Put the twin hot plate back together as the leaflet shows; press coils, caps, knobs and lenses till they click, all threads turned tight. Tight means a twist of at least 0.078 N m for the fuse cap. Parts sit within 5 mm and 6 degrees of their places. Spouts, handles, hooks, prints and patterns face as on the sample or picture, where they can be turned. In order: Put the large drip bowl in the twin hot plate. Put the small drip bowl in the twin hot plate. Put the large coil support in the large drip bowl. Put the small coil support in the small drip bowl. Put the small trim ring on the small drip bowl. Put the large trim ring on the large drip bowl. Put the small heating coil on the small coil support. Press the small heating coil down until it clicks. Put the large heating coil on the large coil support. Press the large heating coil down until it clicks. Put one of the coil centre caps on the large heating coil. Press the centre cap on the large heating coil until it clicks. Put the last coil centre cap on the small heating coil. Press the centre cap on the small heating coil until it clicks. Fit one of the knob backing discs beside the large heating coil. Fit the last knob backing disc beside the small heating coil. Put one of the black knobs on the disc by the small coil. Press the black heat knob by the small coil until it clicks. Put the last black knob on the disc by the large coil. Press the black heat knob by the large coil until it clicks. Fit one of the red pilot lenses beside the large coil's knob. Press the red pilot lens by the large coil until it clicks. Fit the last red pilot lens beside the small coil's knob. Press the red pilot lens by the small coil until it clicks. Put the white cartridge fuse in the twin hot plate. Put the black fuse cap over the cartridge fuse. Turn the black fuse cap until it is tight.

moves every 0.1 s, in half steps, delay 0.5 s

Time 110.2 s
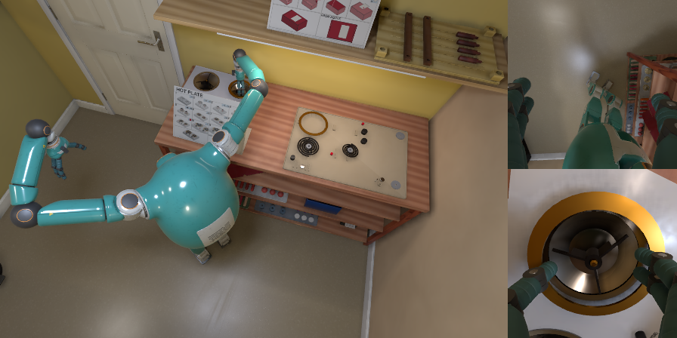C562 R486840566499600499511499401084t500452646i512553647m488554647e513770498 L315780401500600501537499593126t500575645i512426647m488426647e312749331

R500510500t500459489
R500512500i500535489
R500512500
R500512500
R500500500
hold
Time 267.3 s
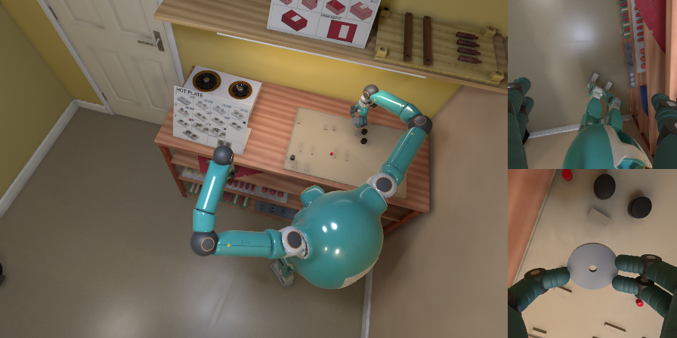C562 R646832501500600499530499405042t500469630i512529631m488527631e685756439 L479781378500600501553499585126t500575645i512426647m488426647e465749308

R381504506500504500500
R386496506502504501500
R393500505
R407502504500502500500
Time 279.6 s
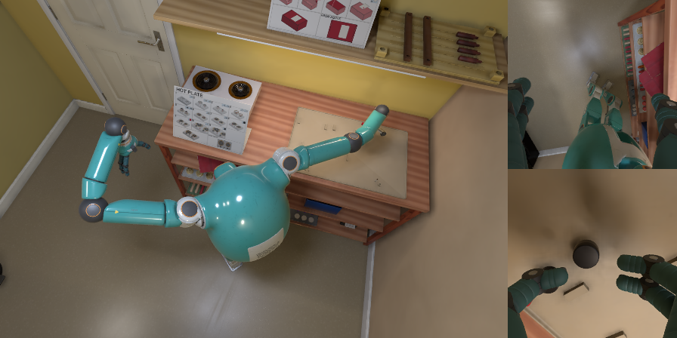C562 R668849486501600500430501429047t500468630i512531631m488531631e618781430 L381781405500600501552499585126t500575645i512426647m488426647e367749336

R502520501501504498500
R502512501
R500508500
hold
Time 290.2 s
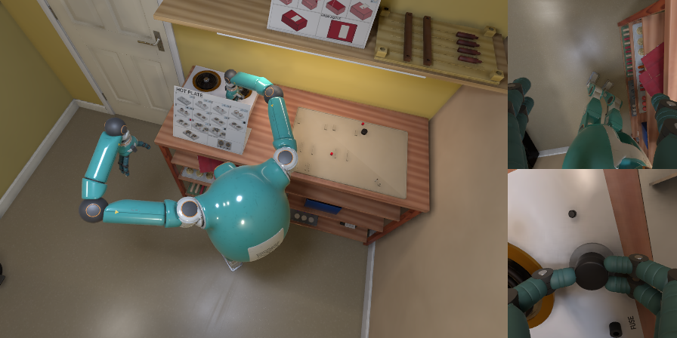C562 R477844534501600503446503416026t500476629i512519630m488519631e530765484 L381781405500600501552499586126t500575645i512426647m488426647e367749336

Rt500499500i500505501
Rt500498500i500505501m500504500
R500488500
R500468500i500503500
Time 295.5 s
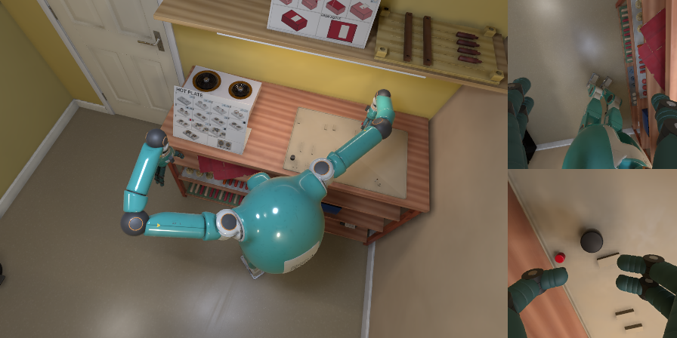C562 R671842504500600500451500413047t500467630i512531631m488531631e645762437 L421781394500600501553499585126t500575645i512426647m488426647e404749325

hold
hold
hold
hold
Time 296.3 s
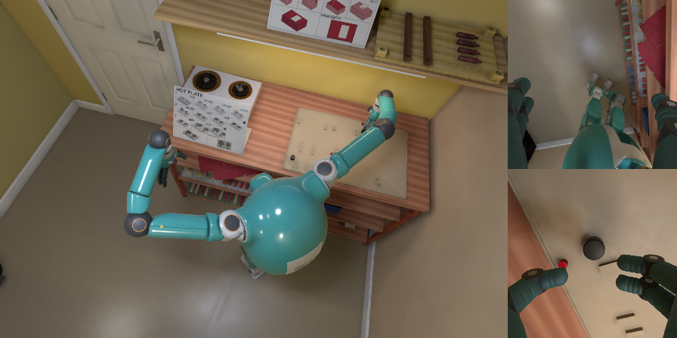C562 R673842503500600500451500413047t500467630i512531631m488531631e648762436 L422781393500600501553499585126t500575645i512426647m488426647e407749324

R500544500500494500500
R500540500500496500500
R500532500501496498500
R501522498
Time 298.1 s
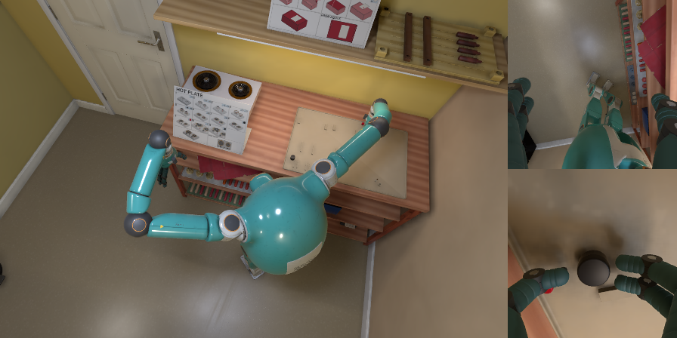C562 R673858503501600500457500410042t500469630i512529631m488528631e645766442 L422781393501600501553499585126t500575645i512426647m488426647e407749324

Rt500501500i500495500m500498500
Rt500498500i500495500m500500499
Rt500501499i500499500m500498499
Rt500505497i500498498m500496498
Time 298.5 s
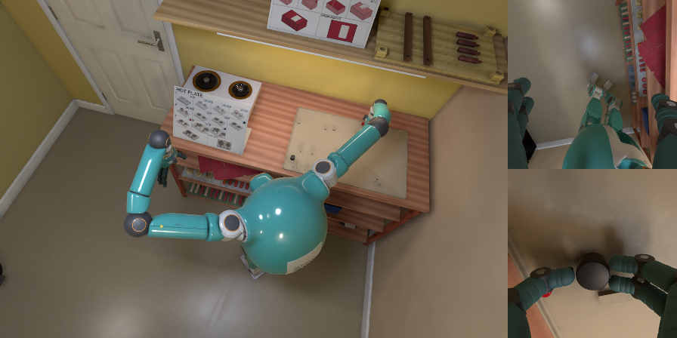C562 R673859502501600500457500410031t500475630i512523631m488523631e645766442 L422781393501600501553499585126t500575645i512426647m488426647e407749324

Rt500507497i500498498m500495498
Rt500505498m500496499
Rt500505498i500497498m500496498
hold
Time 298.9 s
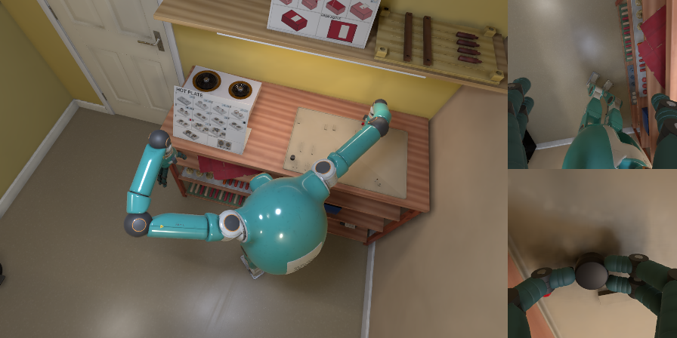C562 R673859502501600500457500410028t500475630i512519631m488521631e645766442 L422781393501600501553499585126t500575645i512426647m488426647e407749324

Rt500506498i500495498m500494498
hold
Rt500507498
hold
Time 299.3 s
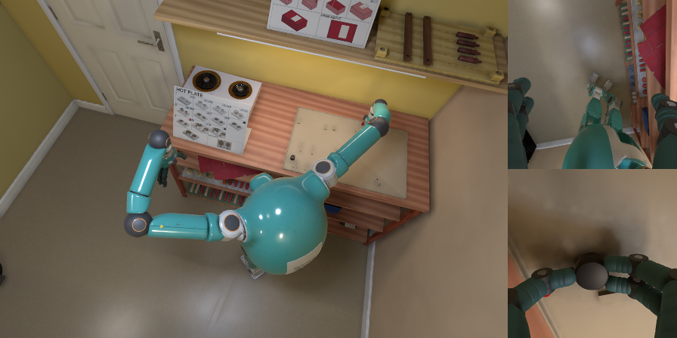C562 R673859502501600500457500410026t500476629i512519630m488520630e645766442 L422781393501600501553499585126t500575645i512426647m488426647e407749324

Rt500507497m500494498
hold
hold
R500482500t500507497i500494498m500493498
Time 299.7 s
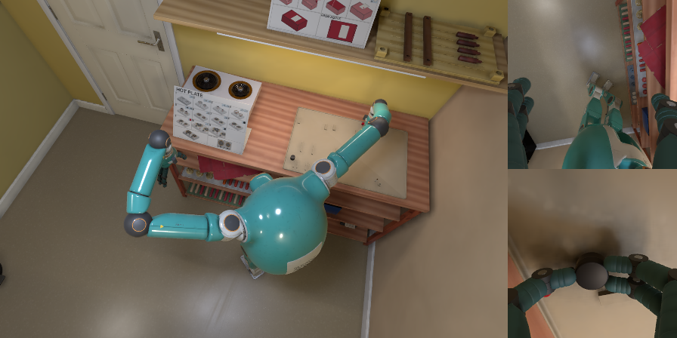C562 R673859502501600500457500410026t500476629i512519630m488519630e645766442 L422781393501600501553499585126t500575645i512426647m488426647e407749324

R497460501m500493497
R491436504499498502500t500508497
R479422509499494502500
R456418516500486500500
R434422527500476500500t500508496m500492497
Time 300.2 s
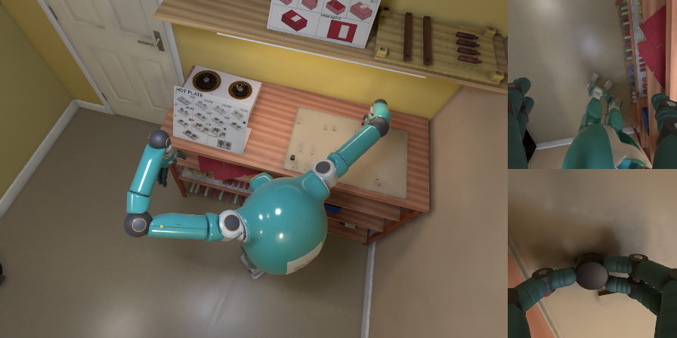C562 R673859502501600500457500410026t500476630i512519630m488519630e645766442 L422781393501600501553499585126t500575645i512426647m488426647e407749324

R416440537500464500500
R406458543500456500500
R402478543500450500500
R404492542502448501500
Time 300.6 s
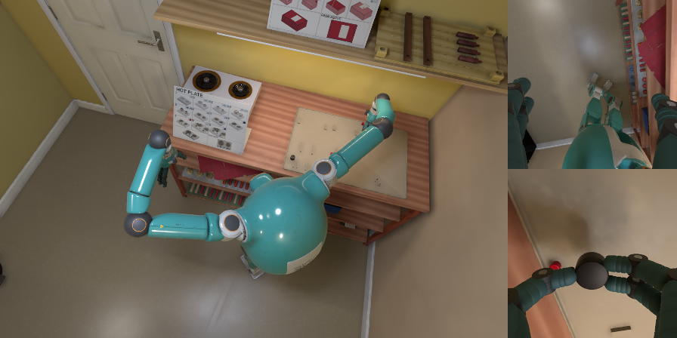C562 R671846503500600500459500409026t500476630i512519631m488519631e648762437 L422781393500600501553499585126t500575645i512426647m488426647e407749324

R407498541502446501500
R406500539499446502500
R406500539499450502500
R408500540502454501500
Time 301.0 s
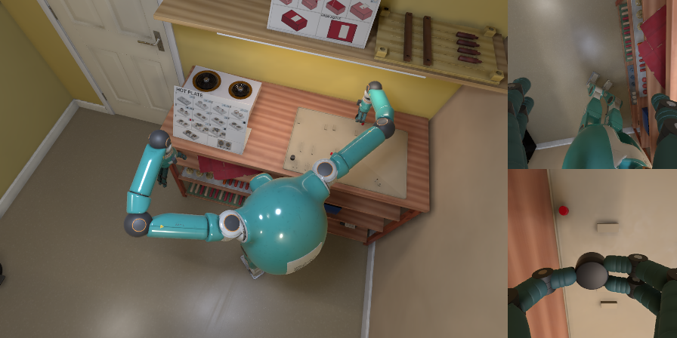C562 R654832510501600501483501401026t500476630i512519631m488519631e647760437 L422782393501600501553499585126t500575645i512426647m488426647e407749324

R420500535502464501500
R433500528502474501500
R450500522502482501500
R465500517500488500500
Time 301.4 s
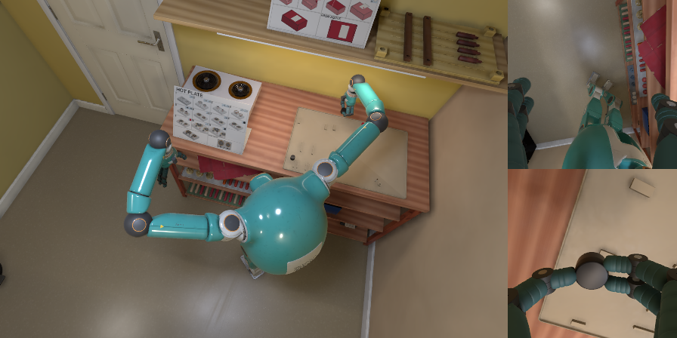C562 R633831519500600502523502403026t500476630i512519631m488519631e641760444 L422781393500600501553499585126t500575645i512426647m488426647e407749324

R482502508
hold
hold
hold
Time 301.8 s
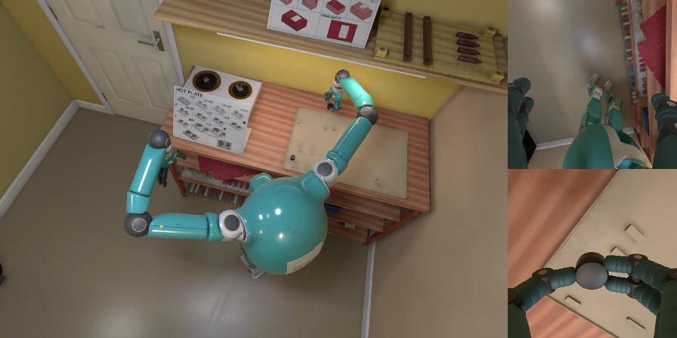C562 R615831526499600502549502413026t500476630i512519631m488519631e632760452 L422782393500600501553499585126t500575645i512426647m488426647e407749324

hold
B501501501
B505504509
B512509525
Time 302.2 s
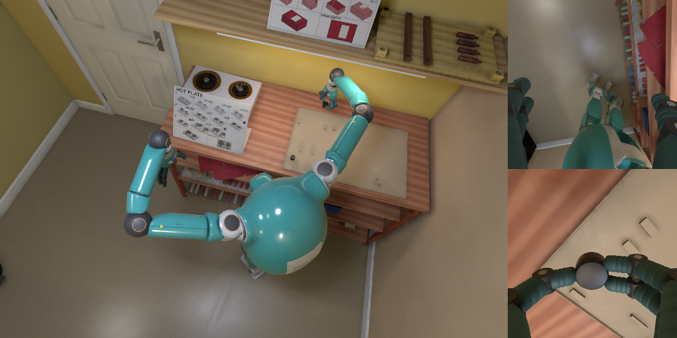C562 R610831528499600502554502416026t500476630i512519631m488519631e629761455 L422782393501600501553499585126t500575645i512426647m488426647e407749324

B520515542
B526521555
B530525563
B531526566
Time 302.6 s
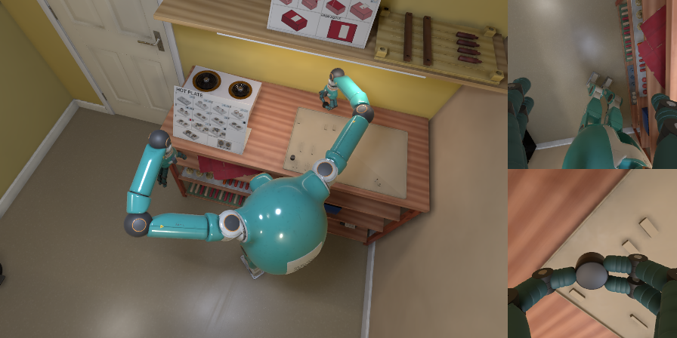C562 R610831528499600502554503416026t500476630i512519631m488519631e629761455 L422781393500600501553499585126t500575645i512426647m488426647e407749324

B529525564
B525521556
B520516542
B512510525
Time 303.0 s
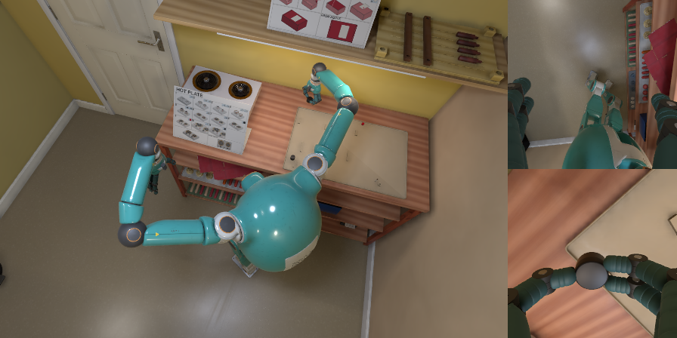C562 R582832539498600502563503422026t500476630i512519631m488519631e608761468 L410781384500600501543499590126t500575645i512426647m488426647e402749313

B505504511
B507501513
B515503527
B525507544
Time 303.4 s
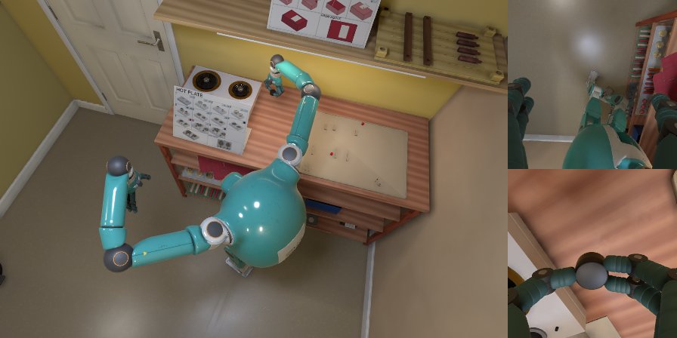C562 R529831549499600502576502436026t500476630i512519631m488519631e569761485 L390782364500600501525499597126t500575645i512426647m488426647e397749293

B534511557
B539512565
B539513567
B536512563
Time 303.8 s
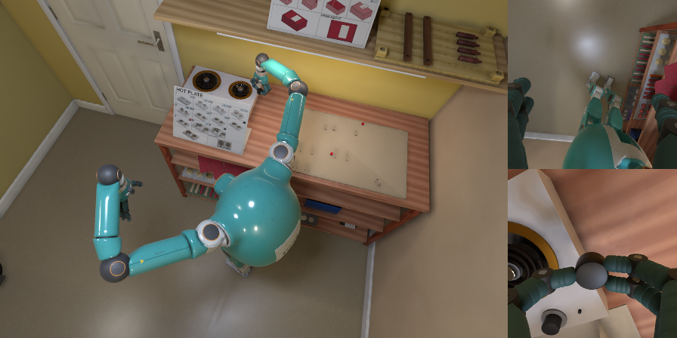C562 R515831551498600502580503440026t500476630i512519631m488519631e557761489 L386781357500600501519499598126t500575645i512426647m488426647e396749288

B531510554
B523507540
B514504524
R506498500501500502500
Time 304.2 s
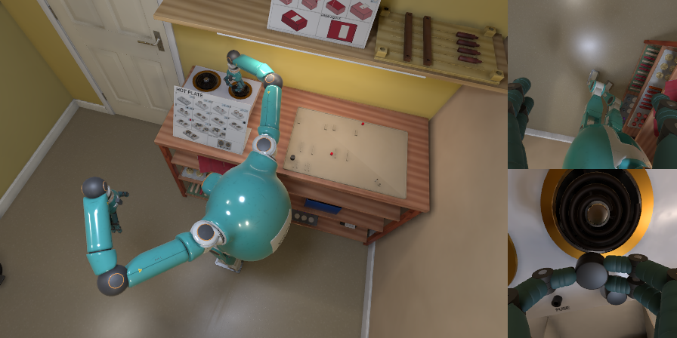C562 R471831555498600501589502454026t500476630i512519631m488519631e523761500 L375782344500600501503499600126t500575645i512426647m488426647e397749276

hold
hold
R500500500
hold
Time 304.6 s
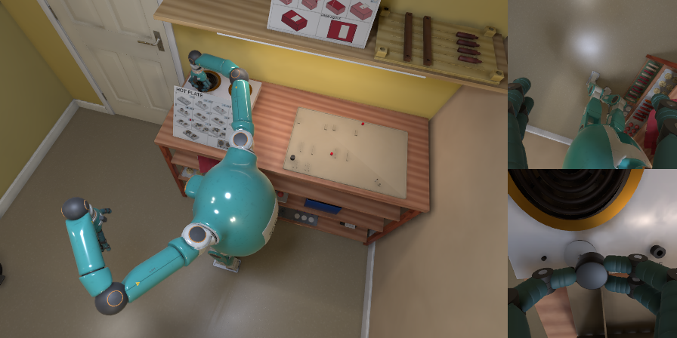C562 R426831551498600501595502469026t500476630i512519631m488519631e487761506 L365782327500600501487499599126t500575645i512426647m488426647e399749264

Rt500508497m500492496
hold
hold
R504512501
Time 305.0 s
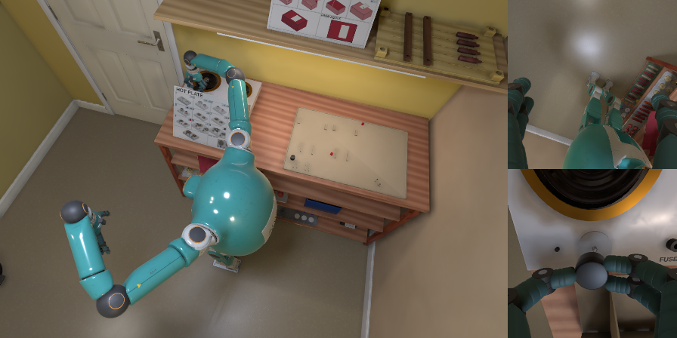C562 R423831551497600501595503470026t500476630i512519631m488519631e484761506 L366781326500600501486499599126t500575645i512426647m488426647e399749263

R506526504
R506532504
R505530502
R503524501
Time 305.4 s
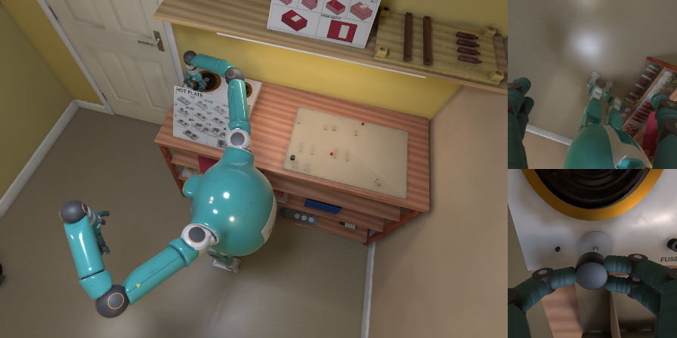C562 R423831551497600501595503470026t500476630i512518631m488519631e484761506 L366782326500600501486499599126t500575645i512426647m488426647e399749263

R501516502
R500508500
hold
R500500500
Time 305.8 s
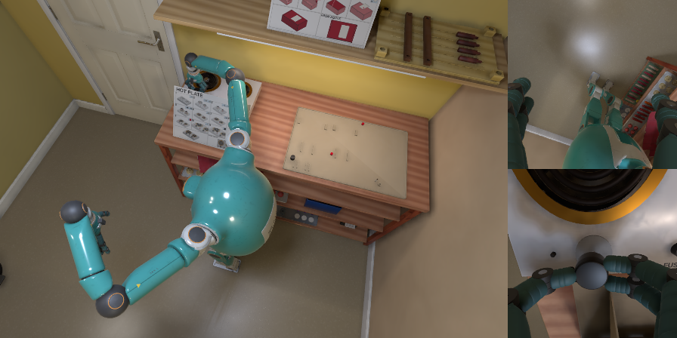C562 R423836551497600501595503470026t500476630i512518631m488519631e484762507 L366782326500600501486499599126t500575645i512426647m488426647e399749263

hold
hold
R500504500
R500506500501500502500
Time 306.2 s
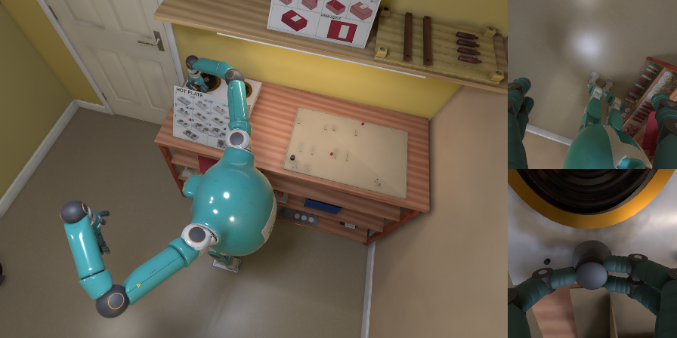C562 R424839551497600501595503470026t500476630i512518631m488519631e484763507 L366782326500600501486499599126t500575645i512426647m488426647e399749263

R500508500
R503510501
R500512500
R500512500
R500512500
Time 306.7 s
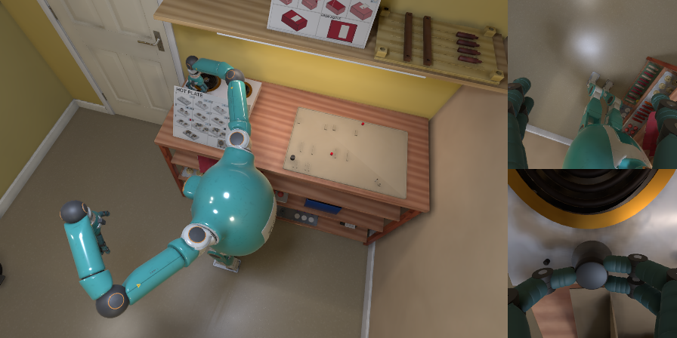C562 R424840551497600501595503470026t500476630i512518631m488519631e484764507 L366781326500600501486499599126t500575645i512426647m488426647e399749263

R500512500
R500500500
hold
hold
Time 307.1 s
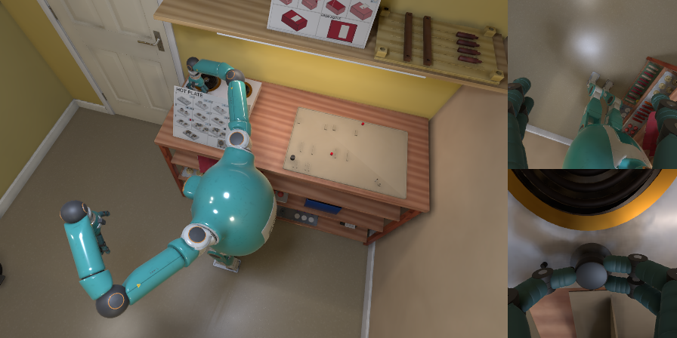C562 R424842551497600501595504470026t500476630i512518631m488519631e484764507 L366781326500600501486499599126t500575645i512426647m488426647e399749263

hold
hold
hold
hold
